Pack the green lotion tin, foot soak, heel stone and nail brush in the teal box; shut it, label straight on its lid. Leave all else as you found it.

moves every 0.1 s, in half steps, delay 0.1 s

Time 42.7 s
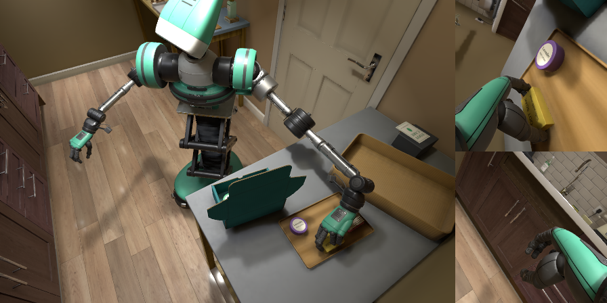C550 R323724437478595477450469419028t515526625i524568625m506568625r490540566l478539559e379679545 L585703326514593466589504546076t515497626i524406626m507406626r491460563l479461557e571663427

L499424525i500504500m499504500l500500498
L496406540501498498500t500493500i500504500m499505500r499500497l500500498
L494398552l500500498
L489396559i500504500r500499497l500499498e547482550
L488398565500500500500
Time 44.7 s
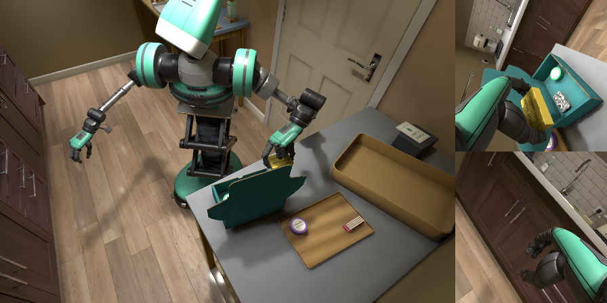C550 R323724437478595477450469419028t515526625i524568625m506568625r490540566l478539559e379680545 L541661377508593463595504532074t514497625i524409625m506408625r490458556l478459551e584674454

L426588483503498499500
L441582482
L459566487500498500500
L479544492
L492520498
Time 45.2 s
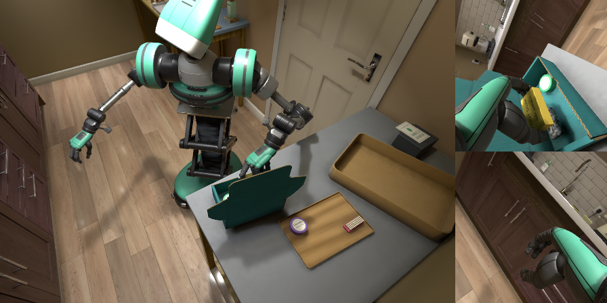C550 R323724437478595477450469419028t515526625i524568625m506568625r490540566l478539559e379680545 L525681374509593465594503533074t514497625i524409625m506408625r490458556l478459551e580680456

hold
hold
hold
L502516501500498500500
L502534504
L502558504
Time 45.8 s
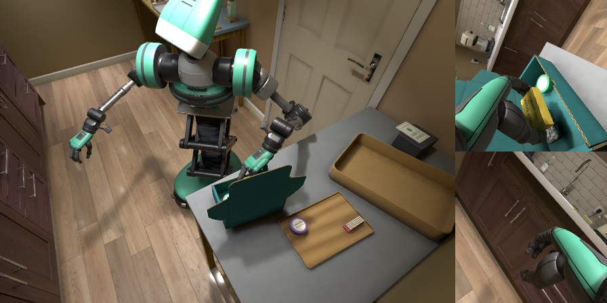C550 R323724437478595477450469419028t515526625i524568625m506568625r490540566l478539559e379680545 L524685374509593464594504533074t514497625i524409625m506408625r490458556l478459551e579682458

L502568504
L502568501
L502554501
L500540500
L499528502
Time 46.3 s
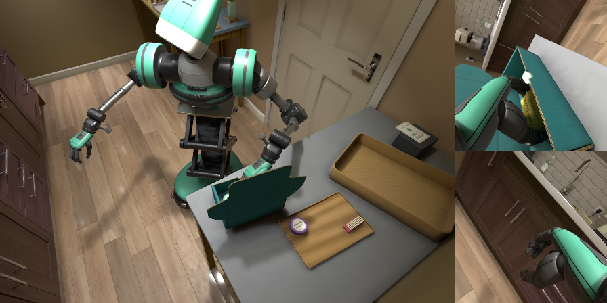C550 R323724437478595477450469419028t515526625i524568625m506568625r490540566l478539559e379680545 L524700374509593465594504534074t514497625i524409625m506408625r490458556l478459551e577687465

L499516502
hold
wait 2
Lt500495500i500502500m500502500
L500496500t500501500i500501500m500501500
Li500499500m500499500
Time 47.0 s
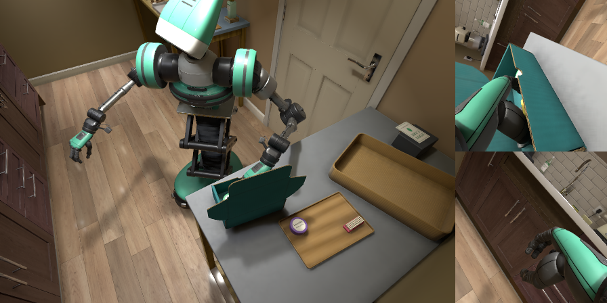C550 R323724437478595477450469419028t515526625i524568625m506568625r490540566l478539559e379680545 L524704374509593465594504534074t514498625i524408625m506408625r490458556l478459551e577688467

L500492500t500501500i500498500m500498500
L500476500t500501500i500497500m500497500
L500456500t500502500i500497500m500497500e503492480
L497436501t500504500i500495500m500496500r500500503l500501501e503488472
L494422501501496503500r500501504l500502505
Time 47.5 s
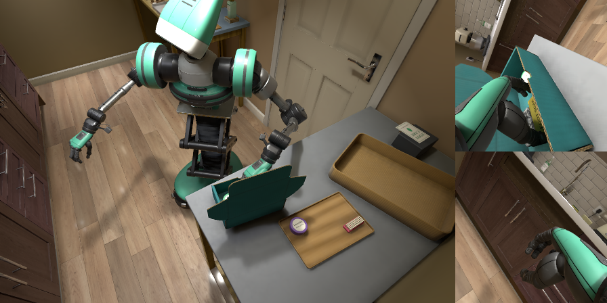C550 R323724437478595477450469419028t515526625i524568625m506568625r490540566l478539559e379680545 L524698374509593464594504534082t514501624i524405625m506404625r490458556l478459551e577687465

L490402501501490506500i500498500r500503504
L488390500501486506500r500501505
L488384500500484507500r500500504l501500502
L491384499502482508500r500499503
L494382499501480510500r500500502l500500502
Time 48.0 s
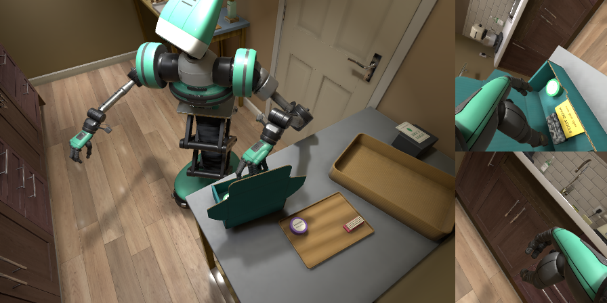C550 R323724437478595477450469419028t515526625i524568625m506568625r490540566l478539559e379679545 L522672374508594466590508543087t514504624i524402625m506402625r490460564l479461557e579679454

L499382494501478510500r500500502l500500502
L506384490501476510500
L514386485501474510500e500434446
L528390477499470509500l500500501e496438453
L542400470498466508500
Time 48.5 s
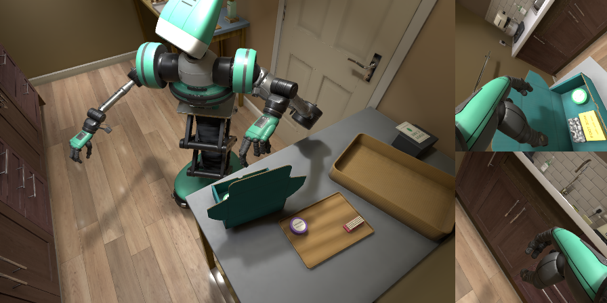C550 R323724437478595477450469419028t515526625i524568625m506568625r490540566l478539559e379680545 L523643372508595469578514561087t514504624i524402625m506402625r490460566l479461559e581663439

L559418461498462508500
L575442455498462508500
L588468448499462506500
L596488447497462505500
L600508449497462505500
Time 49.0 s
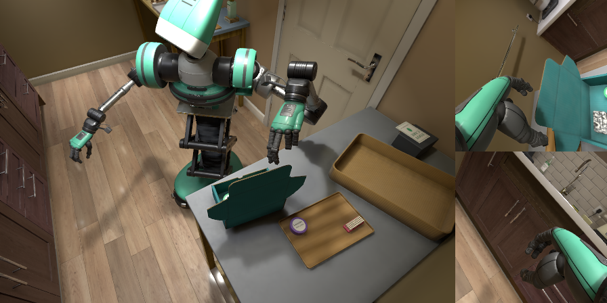C550 R323724437478595477450469419028t515526625i524568625m506568625r490540566l478539559e379679545 L541628361512595471554519582087t514504624i524402625m506402625r490460566l478461560e582652434

L601524450499464506500
L600536451500464507500
L598546455499466509500
L595556460499466509500
L592564465500466512500
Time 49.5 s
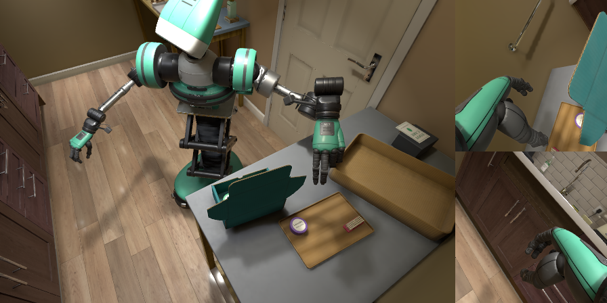C550 R323724437478595477450469419028t515526625i524568625m506568625r490540566l478539559e379679545 L566636350513596474524522594087t514504624i524402625m506402625r490460566l478461560e586653440

L590570468501468514500
L585576472502468515500
L582582478501468517500
L578586480502468520500
L576590483502468520500
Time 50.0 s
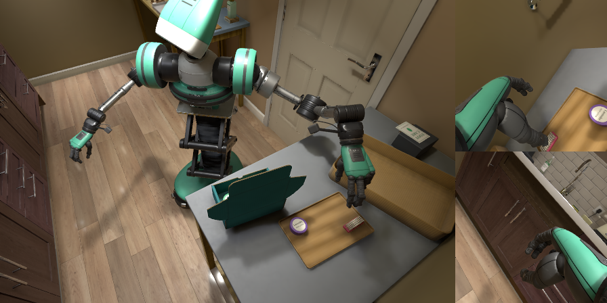C550 R323724437478595477450469419028t515526625i524568625m506568625r490540566l478539559e379679545 L587654343505597478494522597087t514504624i524402625m506402625r490460566l478461560e586659445

L571592487502470520500
L569594491501470522500
L565596493502470523500
L560598497502472523500
L550594498502476520500
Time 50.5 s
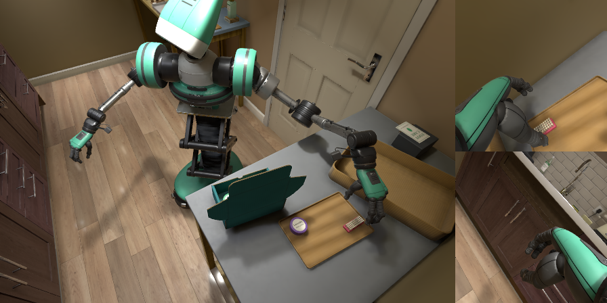C550 R323724437478595477450469419028t515526625i524568625m506568625r490540566l478539559e379679545 L604678340491598480465516592087t514504624i524402625m506402625r490460566l478461560e583668447

L538578500501482514500
L523556500500488507500
L510530499501494503500
L503510499
hold
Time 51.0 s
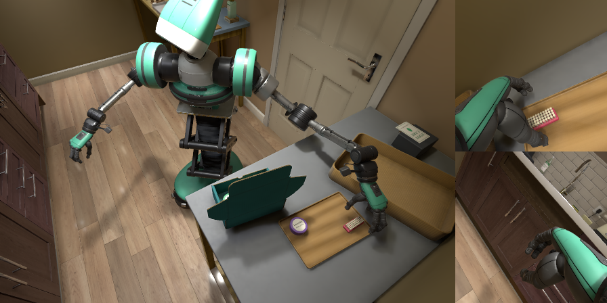C550 R323724437478595477450469419028t515526625i524568625m506568625r490540566l478539559e379679545 L611693340484597479453511588087t514504624i524402625m506402625r490460566l478461560e581674448

hold
L502514501t501495500i500506500m500506500
L502530501t501489500i500512500m500512500
L502542501t500489500i500512500m500512500
L502538501t500489500i500512500m500512500
L500534500t500490500i500505500m500505500
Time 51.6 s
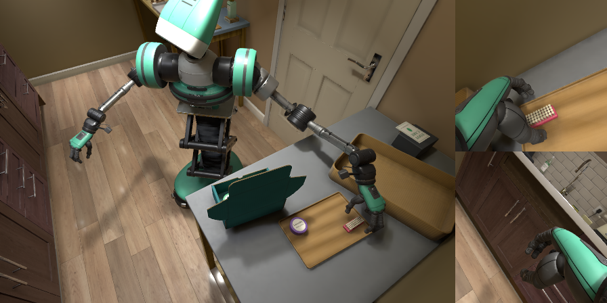C550 R323724437478595477450469419028t515526625i524568625m506568625r490540566l478539559e379679545 L611698340484597479453511588066t515494625i524413625m506413625r490460566l478461560e580675448

L500530500t500497500i500505500m500505500
L499520502t500497500i500504500m500504500
L500508500t500501500i500501500m500501500
L500504500t500495500i500502500m500502500r500500499l501500499
Lt500490499i500505500m500504500r500500497l501500497
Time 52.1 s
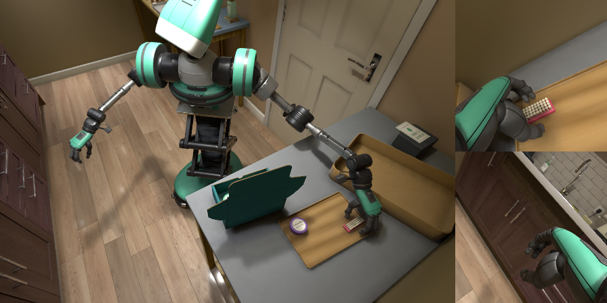C550 R323724437478595477450469419028t515526625i524568625m506568625r490540566l478539559e379679545 L611703340484597479453511588050t515486625i524421625m506421625r490460566l478461560e579677449

Lt500489499m500505500
L501502498t499501500i500499500m500499500r500500502l500500501
L500498500t499506500i500497500r500500502
L500496500t499507500r499500502
Lt499506500
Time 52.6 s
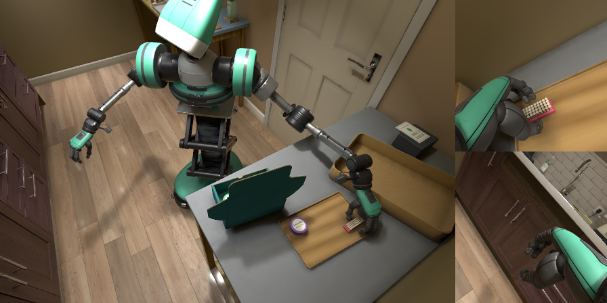C550 R323724437478595477450469419028t515526625i524568625m506568625r490540566l478539559e379679545 L611703340484597479453511588043t515481624i524423625m506423625r491460565l479461559e579677449

hold
Lt500500501
Lt500498500
Lt500496500i500503500m500503500
Lt500491500i500508500m500508500
Lt500488500i500512500m500512500
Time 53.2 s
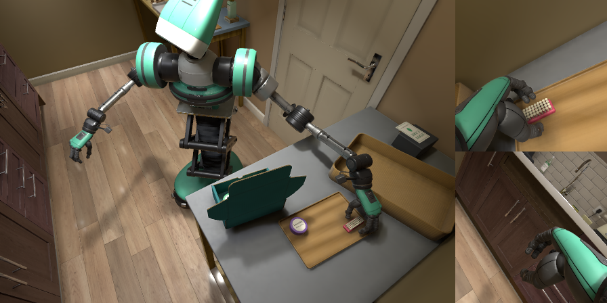C550 R323724437478595477450469419028t515526625i524568625m506568625r490540566l478539559e379679545 L611703340484597479453511588045t515483624i524424625m506424625r490460566l479461559e579677449

Lt500489500i500512500m500512500
Lt500490500i500505500m500507500
Lt500501500i500505500m500499500
Lt501497499i500502500m500502499
L500500500t501492498i499503499m500505498r500500498l500500498
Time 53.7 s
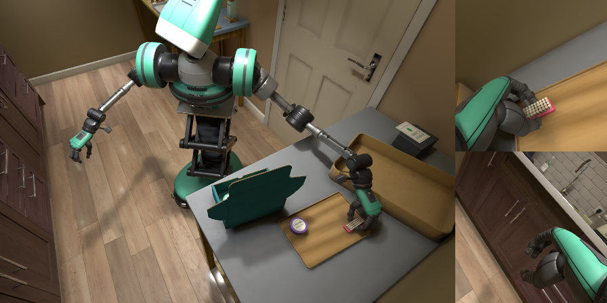C550 R323724437478595477450469419028t515526625i524568625m506568625r490540566l478539559e379679545 L611703340484597479453511588025t515475625i524436626m506433626r490460566l479461559e579677449

L500496500t501487497i499504498m500506498r500500497
L500482500t501488497l501500497
L495464504t501488497i499506498m500507498r500500497
L479448520502498501500r500500497l501499498
L460440539506498501500l500500498
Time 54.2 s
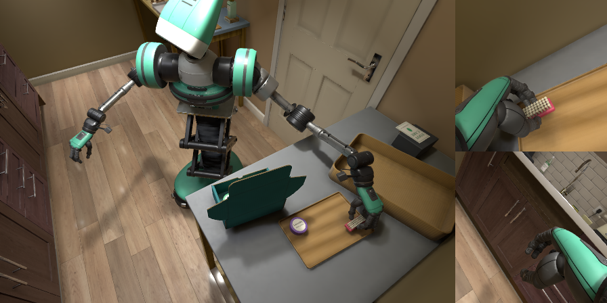C550 R323724437478595477450469419028t515526625i524568625m506568625r490540566l478539559e379679545 L611699341484597479453511588023t515473624i524436625m507434625r490460562l479460556e580676449

L441440558509498501500r500499497l500500498
L429446569512498500500
L422454574513498501500t500488497r500499497l500499498
L419456575512500503500
L418460576511502502500
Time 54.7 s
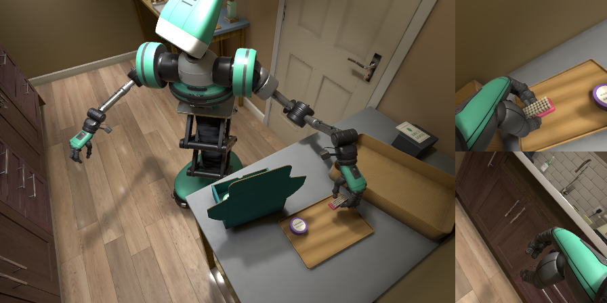C550 R323724437478595477450469419028t515526625i524568625m506568625r490540566l478539559e379679545 L595685356485598486451504587023t515473624i523436625m507434626r490459558l478460553e582679458

L419464579510502504500r500499499l500499498
L415468577507504504500
L410472574504508505500
L403480562501512506500r500499499
L394486550498512503500
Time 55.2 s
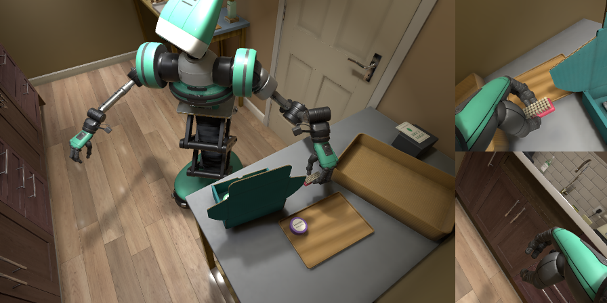C550 R323724437478595477450469419028t515526625i524568625m506568625r490540566l478539559e379679545 L573677375482598491454500589023t515473624i523436625m507434626r490458557l478458551e579684465

L387492527496512502500
L382498509493512500500
L383504492490512501500
L383510480490510501500
L389516474491508499500
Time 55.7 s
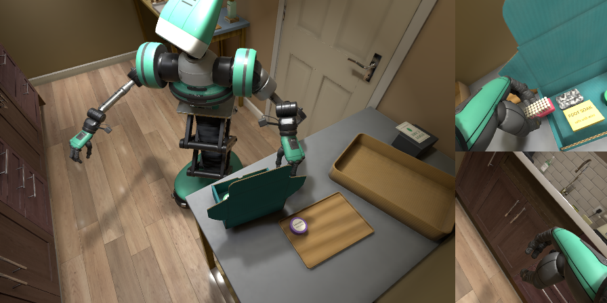C550 R323724437478595477450469419028t515526625i524568625m506568625r490540566l478539559e379679545 L545677379481597487463505593023t515473624i523436625m507434626r490457556l478458551e576687465

L398520470491506499500
L421526475491504499500
L448528482
L475520491497502501500
hold
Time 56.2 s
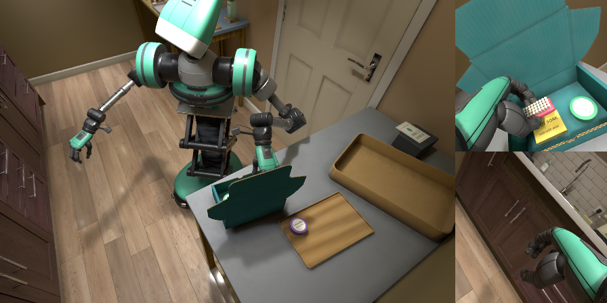C550 R323724437478595477450469419028t515526625i524568625m506568625r490540566l478539559e379679545 L525682373481597482466511593023t515473624i523436625m507434626r490457556l478458551e575686457

hold
hold
L500520500
L501542498
L501558498e504510535
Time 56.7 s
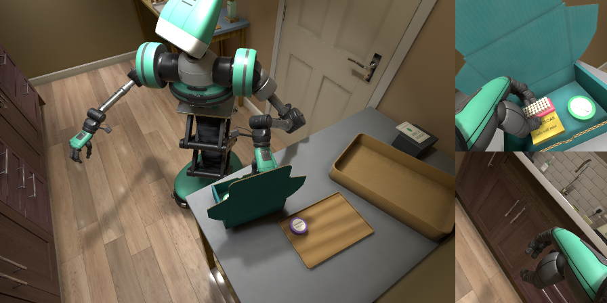C550 R323724437478595477450469419028t515526625i524568625m506568625r490540566l478539559e379679545 L525685372481596482467511594022t515473624i523436625m507434626r490457556l478458551e574687457

L500556500
L500548500
L500536500
L500520500
hold
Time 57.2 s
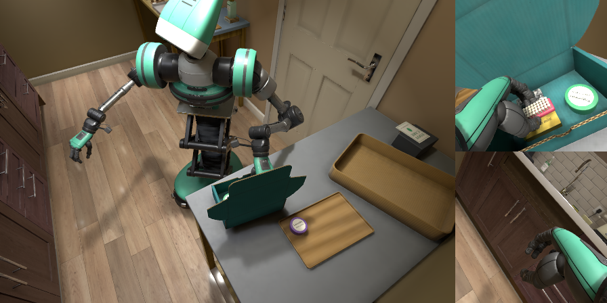C550 R323724437478595477450469419028t515526625i524568625m506568625r490540566l478539559e379679545 L525697372481596482467511594022t515473624i523436625m507434626r490457556l478458551e574690465

L500500500
hold
hold
Lt500494499i500503500m499504499
L500496500t501500500i500500501m500501500
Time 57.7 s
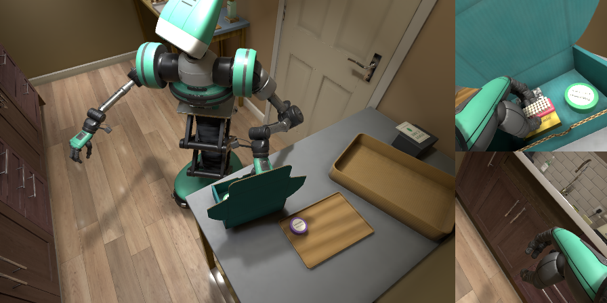C550 R323724437478595477450469419028t515526625i524568625m506568625r490540566l478539559e379679545 L525698372481596482466511594023t515473624i523436625m507434626r490457556l478458551e574690466

Lt500501500i500499500m500499500
L500492500t500501500i500498499m500498500
L500476500t500502499i500498499m500497499
L500456500t500502500i500497500m500497500
L498434499498504499500t500504500i500494500m500495500r500500503l500501503
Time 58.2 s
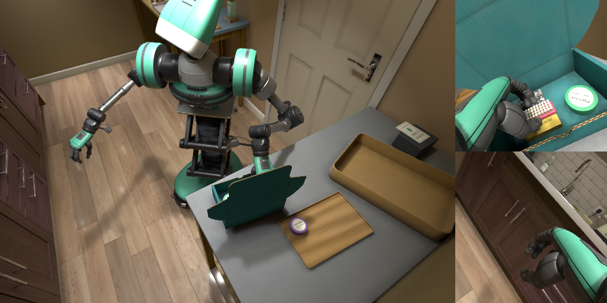C550 R323724437478595477450469419028t515526625i524568625m506568625r490540566l478539559e379680545 L525694372481596482466511594028t515475624i524434625m506431625r490457556l478458551e574689464

L493418496498508499500r500501504
L484402492496518500500i500496500r500502507l501502506
L473390490494528499500
L466386493490534496500r500499503l500500503
L461386499487534494500r500500502l500500502
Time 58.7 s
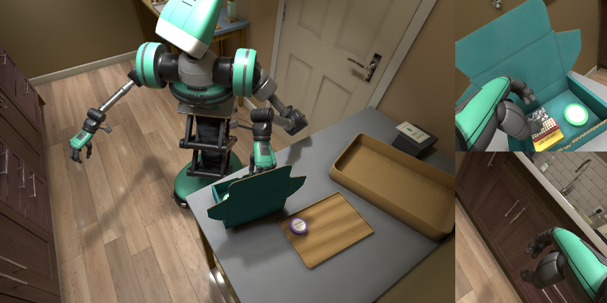C550 R323724437478595477450469419028t515526625i524568625m506568625r490540566l478539559e379680545 L521672371480596481481515597036t515479624i524428625m506427626r490459563l479461557e575684451

L455390505485532493500r500500502
L450392509484530492500
L447392514484526492500r500501501l501500501
L446394519484524492500e487428433
L448396520486522492500e493414442
